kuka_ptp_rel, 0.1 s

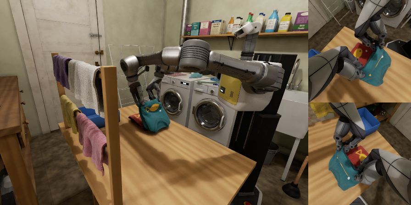R joints 75 44 -60 120 75 -90 118, 572 -7 951, -32 42 -85, 82 -31 -47, 4, tips 16 37 135, 26 56 136, 6 57 136, -11 52 132. L joints 100 33 -91 70 125 -79 -24, 659 57 952, -32 42 -85, -7 88 47, 3, tips 16 -38 136, 24 -56 136, 7 -57 137, -11 -52 131. Torso joints 634. Base. Camera 667 853 1252, -9 -94 -34, -100 8 4

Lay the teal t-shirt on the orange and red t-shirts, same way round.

R: PTP_REL {A1 -0.65, A2 0.55, A3 -0.10, A4 -0.28, A5 -0.39, A6 0.51, A7 -0.94}
R: GRIP(0.0)
L: PTP_REL {A1 -0.40, A2 -1.43, A3 0.25, A4 -2.19, A5 -0.29, A6 -0.43, A7 -0.63}
L: GRIP(0.0)
